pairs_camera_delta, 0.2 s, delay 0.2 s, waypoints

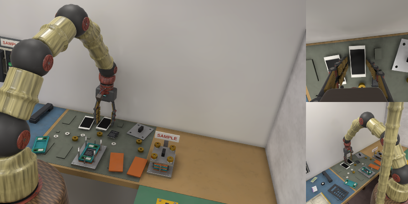R -238 90 1612, -12 88 46, 96 21 -16, 65. Base. Camera 883, 12 -88 -47

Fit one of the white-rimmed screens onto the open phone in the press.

position x=+0 y=-1 z=-1 rotation rx=+0.0 ry=-0.2 rz=+0.4 grip=-13 | base forward=+0 left=+0 turn_left=+0.0
